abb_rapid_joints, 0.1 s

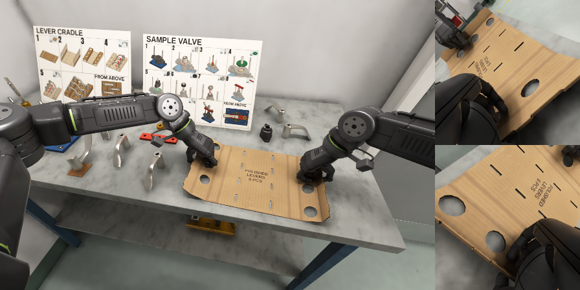R joints 94 45 -103 94 103 -67 -42, 510 -185 895, -2 -35 -93, 5 93 -36, 9, tips 15 24 91, 15 54 91, 5 36 62, -8 34 56, -18 33 50. L joints 91 46 -101 93 118 -58 -57, 505 138 895, 0 6 -100, 6 100 6, 11, tips 14 -22 90, 14 -56 91, 5 -37 62, -9 -34 55, -18 -33 50. Torso joints 674. Base. Camera 135 16 1348, 71 14 -69, 20 -98 0
T_ROB_R: MoveAbsJ [94.5,45.3,-103.1,94.3,103.1,-67.3,-41.7], vmax, fine, tool0;
T_ROB_R: g_MoveTo 8.8;
T_ROB_R: Set_thumb [14.6,23.7,90.6];
T_ROB_R: Set_index [14.8,54.0,91.2];
T_ROB_R: Set_middle [5.5,36.3,62.4];
T_ROB_R: Set_ring [-8.1,33.6,55.9];
T_ROB_R: Set_little [-17.8,32.7,50.1];
T_ROB_L: MoveAbsJ [91.1,46.4,-101.5,93.3,118.2,-58.0,-57.1], vmax, fine, tool0;
T_ROB_L: g_MoveTo 11.3;
T_ROB_L: Set_thumb [14.3,-22.2,90.3];
T_ROB_L: Set_index [14.4,-55.7,91.2];
T_ROB_L: Set_middle [5.1,-36.6,62.0];
T_ROB_L: Set_ring [-8.5,-34.1,55.5];
T_ROB_L: Set_little [-17.6,-33.3,50.1];
Set_torso [673.5];
Set_base [0.0,0.0,0.0];

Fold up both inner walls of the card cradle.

T_ROB_R: MoveAbsJ [94.0,45.0,-103.3,94.0,102.8,-66.9,-41.6], vmax, fine, tool0;
T_ROB_R: g_MoveTo 6.1;
T_ROB_R: Set_thumb [15.1,26.7,89.1];
T_ROB_R: Set_index [14.6,54.3,91.9];
T_ROB_R: Set_middle [5.5,36.3,62.5];
T_ROB_R: Set_little [-17.3,32.7,49.4];
T_ROB_L: MoveAbsJ [93.2,44.2,-103.9,93.6,113.9,-58.9,-52.4], vmax, fine, tool0;
T_ROB_L: g_MoveTo 11.2;
T_ROB_L: Set_thumb [14.3,-24.2,89.2];
T_ROB_L: Set_index [13.5,-56.9,92.7];
T_ROB_L: Set_middle [5.1,-36.6,62.1];
T_ROB_L: Set_ring [-8.6,-34.1,55.5];
T_ROB_L: Set_little [-17.3,-33.4,50.2];
